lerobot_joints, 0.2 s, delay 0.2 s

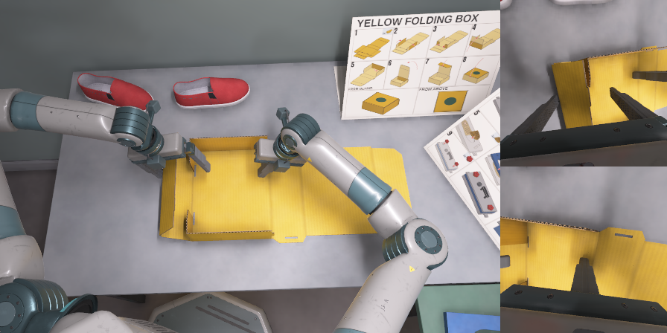R joints 72 21 -79 92 -93 80 44, 586 17 16, -12 31 -94, 39 -86 -33, 0. L joints 95 56 -102 130 85 -67 98, 490 208 76, 10 -23 -97, 40 -88 25, 128. Torso joints 647. Base. Camera 200 -139 1080, 34 17 -93, 39 -92 -3
{"right_j1.pos": 72.3, "right_j2.pos": 21.4, "right_j3.pos": -79.2, "right_j4.pos": 92.5, "right_j5.pos": -93.4, "right_j6.pos": 80.4, "right_j7.pos": 44.1, "right_grip.pos": 0, "left_j1.pos": 94.9, "left_j2.pos": 56.0, "left_j3.pos": -102.5, "left_j4.pos": 129.7, "left_j5.pos": 84.7, "left_j6.pos": -67.3, "left_j7.pos": 98.2, "left_grip.pos": 100, "t1.pos": 646.9, "forward.pos": 0.0, "left.pos": 0.0, "turn_left.pos": 0.0}

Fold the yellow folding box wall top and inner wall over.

{"right_j1.pos": 72.0, "right_j2.pos": 21.2, "right_j3.pos": -79.3, "right_j4.pos": 92.2, "right_j5.pos": -93.5, "right_j6.pos": 80.1, "right_j7.pos": 43.9, "right_grip.pos": 0, "left_j1.pos": 94.3, "left_j2.pos": 60.5, "left_j3.pos": -99.3, "left_j4.pos": 131.5, "left_j5.pos": 84.4, "left_j6.pos": -54.3, "left_j7.pos": 96.2, "left_grip.pos": 100, "t1.pos": 643.9, "forward.pos": 0.0, "left.pos": 0.0, "turn_left.pos": 0.0}
